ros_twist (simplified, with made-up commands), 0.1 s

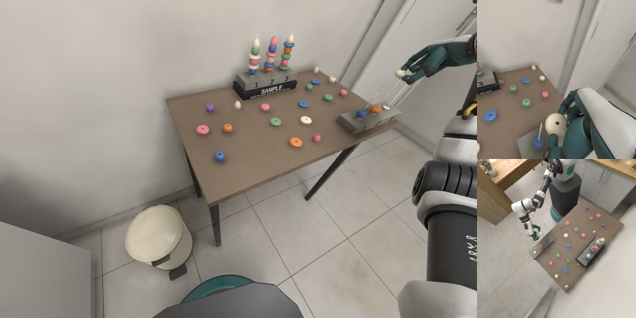R 571 -609 190, 26 33 -91, 78 -62 0, 21, tips 17 21 107, 17 71 107, 6 45 63, -10 42 56, -22 42 51. Base. Head -14 37. Camera 206 -27 409, 59 -19 -79, -24 -97 6

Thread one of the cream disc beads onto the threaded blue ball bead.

twist: {linear: {x: 0.052, y: 0.059, z: -0.002}, angular: {x: 0.00, y: 0.00, z: 0.00}}
gripper: {position: 0.006}
thumb: {thumb_x: 0.000, thumb_y: 0.000, thumb_z: 0.000}
index: {index_x: 0.000, index_y: 0.000, index_z: 0.000}
middle: {middle_x: 0.000, middle_y: 0.000, middle_z: 0.000}
ring: {ring_x: 0.000, ring_y: 0.000, ring_z: 0.000}
little: {little_x: 0.000, little_y: 0.000, little_z: 0.000}
cmd_vel: {linear: {x: 0.000, y: 0.000}, angular: {z: 0.00}}
head: {pan: 0.00, tilt: 0.00}
